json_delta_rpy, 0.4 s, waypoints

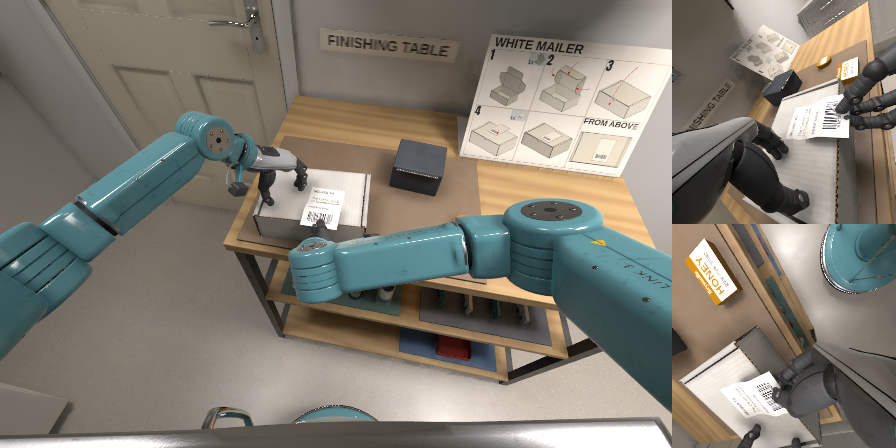R 486 23 900, 98 8 -17, -18 4 -98, 0, tips 17 45 122, 22 54 124, 5 56 124. L 574 98 901, 1 -1 -100, -59 81 -1, 58, tips 15 -10 124, 21 -84 125, 4 -84 125. Base. Camera 122 -2 1408, 58 -1 -81, -2 -100 0

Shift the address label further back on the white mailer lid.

{"right": {"position": {"x": 8.3, "y": -1.5, "z": 18.2}, "rotation": {"roll": 1.8, "pitch": 7.8, "yaw": 0.1}, "thumb": {"thumb_x": 0.9, "thumb_y": 15.3, "thumb_z": -7.0}, "index": {"index_x": -2.1, "index_y": -14.1, "index_z": -6.3}, "middle": {"middle_x": -0.4, "middle_y": -4.1, "middle_z": -1.9}}, "left": {"position": {"x": -1.3, "y": 0.7, "z": -4.2}, "rotation": {"roll": 0.4, "pitch": 0.6, "yaw": -0.1}, "grip": 0.60, "thumb": {"thumb_x": 0.1, "thumb_y": 0.0, "thumb_z": 0.0}, "index": {"index_x": 0.0, "index_y": 0.2, "index_z": 0.0}, "middle": {"middle_x": 0.5, "middle_y": 1.1, "middle_z": 0.7}}, "base": {"forward": 0.1, "left": 0.0, "turn_left": 0.0}}
